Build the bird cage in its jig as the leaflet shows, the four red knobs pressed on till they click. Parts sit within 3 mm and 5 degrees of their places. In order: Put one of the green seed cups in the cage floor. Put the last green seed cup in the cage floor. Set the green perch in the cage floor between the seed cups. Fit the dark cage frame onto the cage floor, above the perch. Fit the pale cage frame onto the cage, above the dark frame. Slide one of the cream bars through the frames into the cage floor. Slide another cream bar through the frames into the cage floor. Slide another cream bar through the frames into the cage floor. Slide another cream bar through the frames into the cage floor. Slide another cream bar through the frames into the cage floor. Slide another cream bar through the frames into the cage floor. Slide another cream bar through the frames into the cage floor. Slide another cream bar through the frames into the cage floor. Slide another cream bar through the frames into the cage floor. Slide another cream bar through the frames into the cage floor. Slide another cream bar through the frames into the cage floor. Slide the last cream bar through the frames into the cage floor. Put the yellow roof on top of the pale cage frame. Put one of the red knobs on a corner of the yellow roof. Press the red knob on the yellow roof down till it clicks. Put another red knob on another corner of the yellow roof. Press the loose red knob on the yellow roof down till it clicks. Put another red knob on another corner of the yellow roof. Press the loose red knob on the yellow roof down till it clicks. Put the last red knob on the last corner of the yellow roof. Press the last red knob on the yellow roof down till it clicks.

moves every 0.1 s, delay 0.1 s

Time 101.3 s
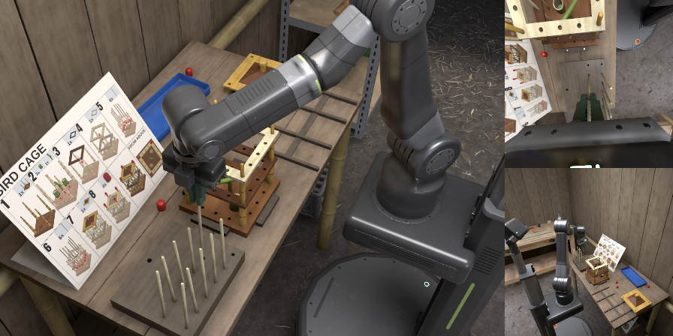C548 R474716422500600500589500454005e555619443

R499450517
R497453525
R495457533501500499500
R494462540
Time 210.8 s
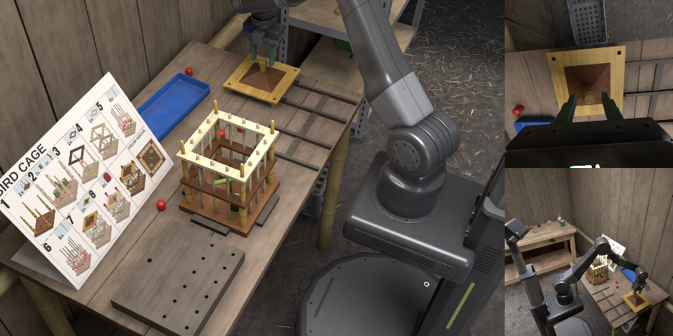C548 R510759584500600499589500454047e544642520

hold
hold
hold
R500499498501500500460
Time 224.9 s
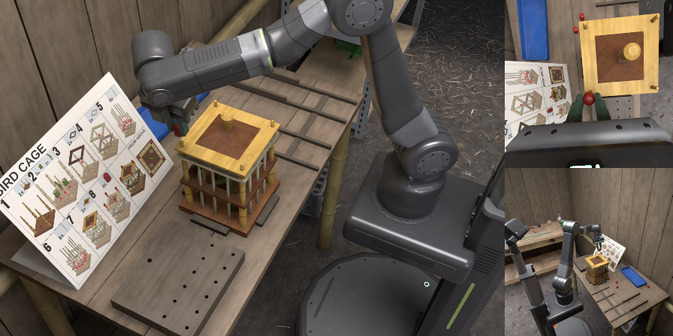C548 R462713465509598519589500455021e544623453

hold
hold
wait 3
R501503500
R500507500
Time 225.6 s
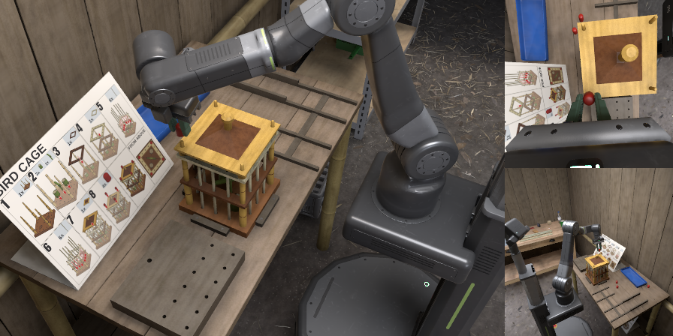C548 R463713465509598519589500455021e544622453

R500509500
R501509501499500500500
R502508501
R502507500500500500500
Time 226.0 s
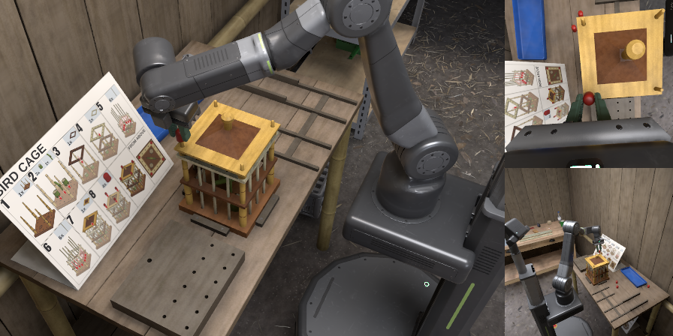C548 R463717465510598518589500455021e542623453

R501507500
R501507500
R501507501
R501506501
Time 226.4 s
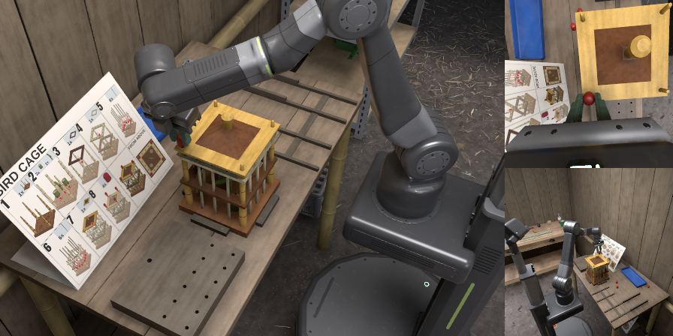C548 R463720465510598519589500455021e541624452

R501504500
hold
hold
R502499501500500500512
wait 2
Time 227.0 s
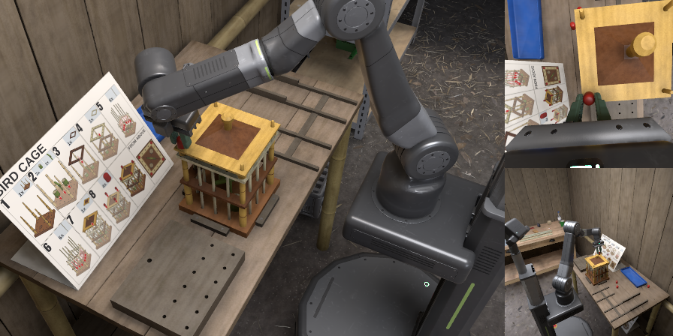C548 R463722465510598519589500455021e540625452

R501499500
hold
hold
hold
R501498501498500501500
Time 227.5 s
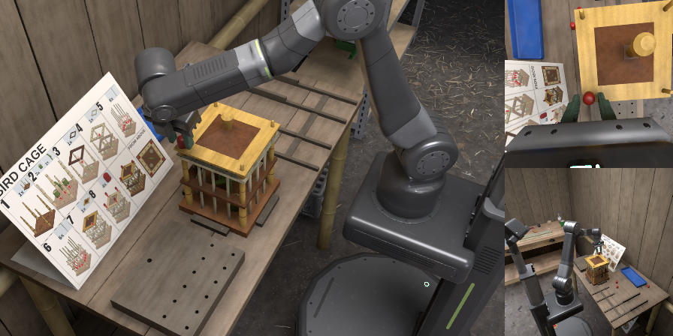C548 R463722465510598519589500455033e540625452

R501495501496500502500
R502491501493500504500
R502489500490500506500
R502488500490500506500
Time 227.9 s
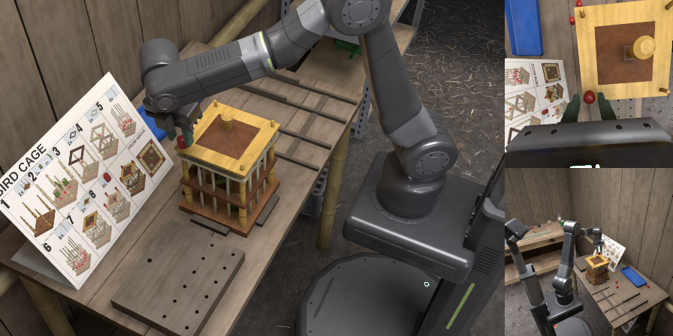C548 R463720465506599511589500455033e542623454

R503490499492500504500
R509493496495500503500
R514498494497500502500
R512503494
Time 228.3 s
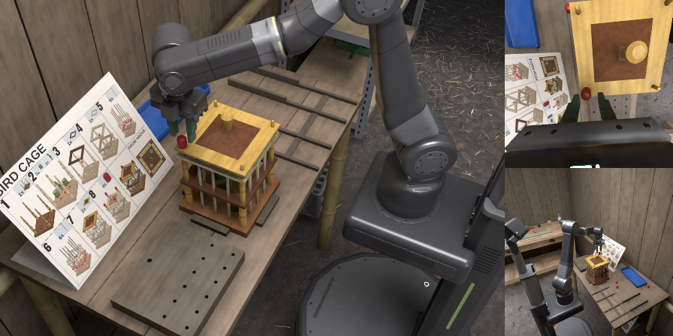C548 R465716464500600501589500455033e548620457

R507508497
R503510499
R503511500
R502511500
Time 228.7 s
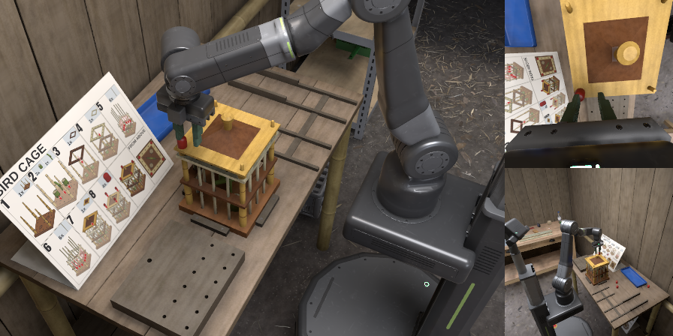C548 R467718463498600500589502455033e551619456

hold
R503505500
R502499501
R497495503
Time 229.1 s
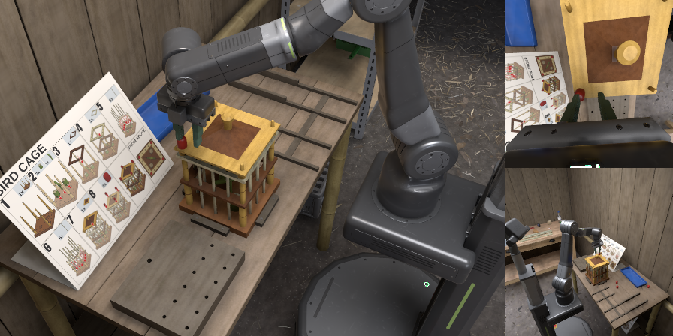C548 R467718463498600500589502455033e551619456

R492494505
R491501506
R492510505
R496514503
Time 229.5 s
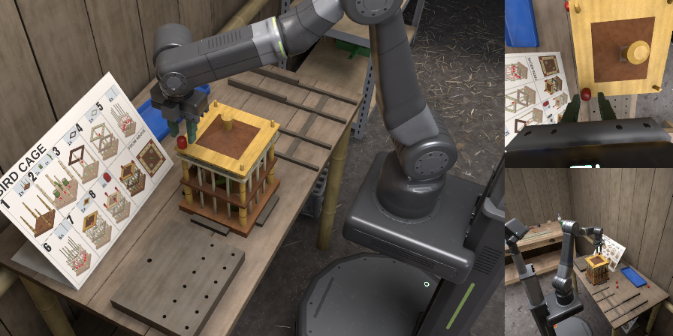C548 R464718465500600500589500455033e548620457

R499512501
R501507500
hold
hold
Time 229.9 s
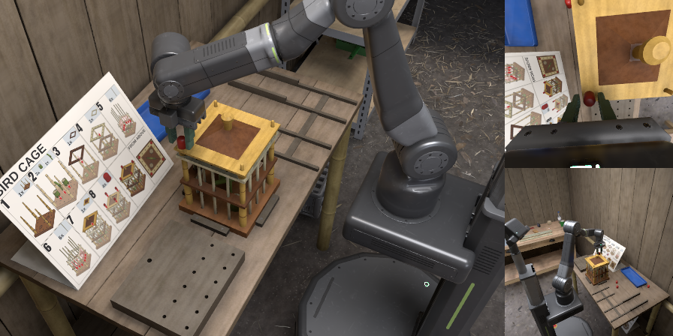C548 R462723465500600500589500455033e545622457

hold
R502499501500500500467
hold
hold
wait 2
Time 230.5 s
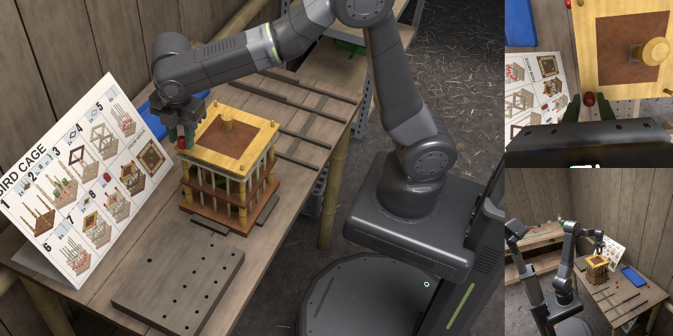C548 R463723465500600500589500455022e545622457

hold
R501499500
hold
R501498500
hold
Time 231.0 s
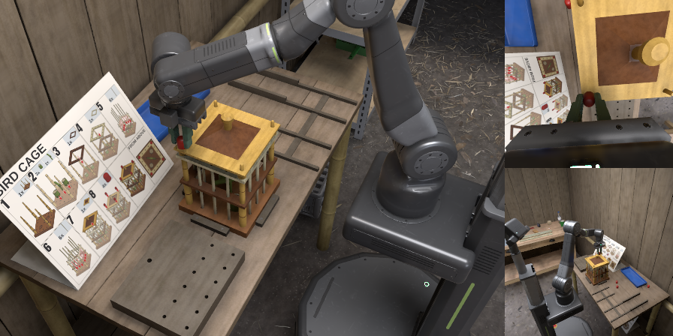C548 R463723465500600500589500455021e545622457

hold
hold
hold
hold
R501498500500500500521
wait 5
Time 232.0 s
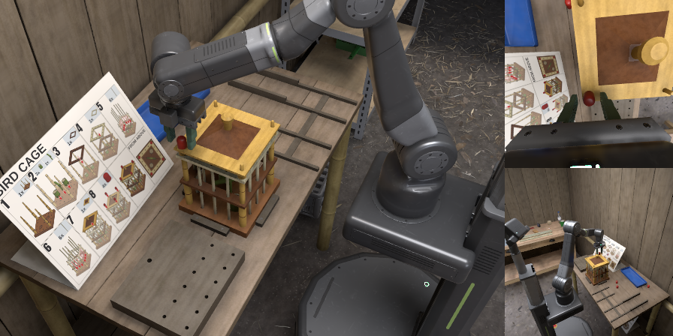C548 R463722465500600500589500455042e545622457

R501496500
R501491500
R502481501
R503471503
R504469510499500501500
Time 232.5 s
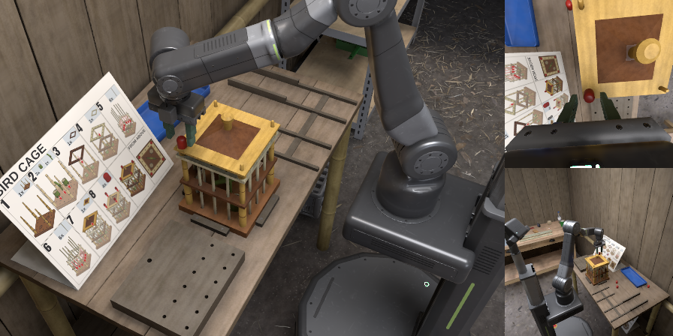C548 R463718465500600500589500455042e547621457

R507475519498500501500
R510488530497500501500
R513500540497500502500
R515508547496500502500
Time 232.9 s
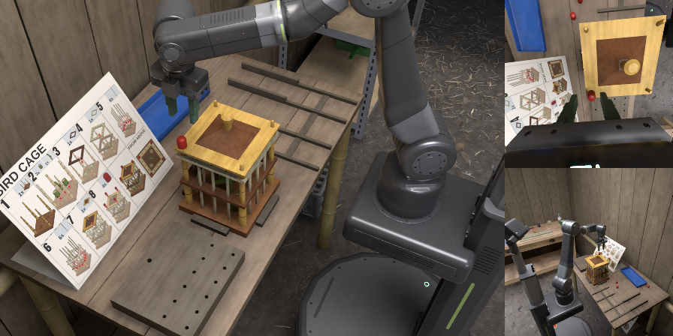C548 R465708473498600497589500455042e552618460

R515511549496500502500
R515512550496500502500
R516512550496500502500
R516514548496500502500
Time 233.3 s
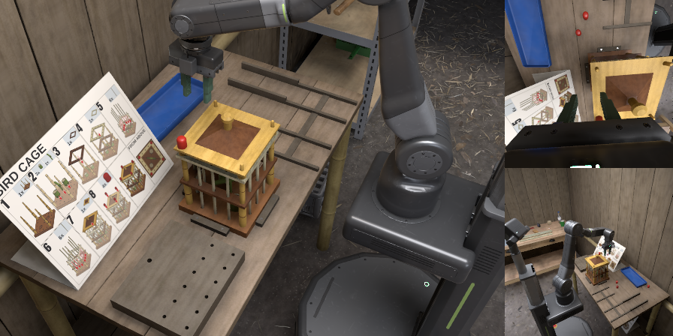C548 R471713494495599491589500455042e553618469

R515519546496501502500
R514525543497501502500
R512532539497500502500
R510540531
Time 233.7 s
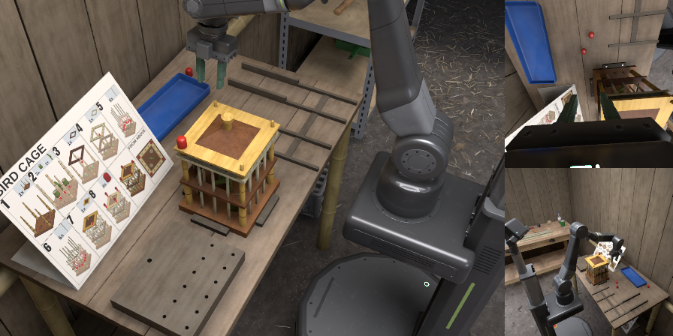C548 R477721515492598484589500454042e551620479

R508547523499500501500
R505550514499500501500
R503551507
R502549502
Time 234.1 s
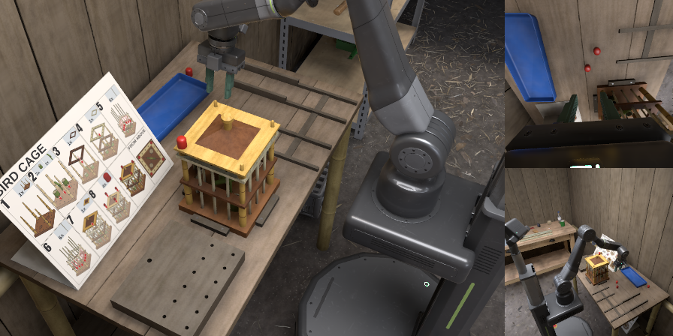C548 R480741526491598481589500454042e542627489

R501543500
R501533499
R501522499
R501511499
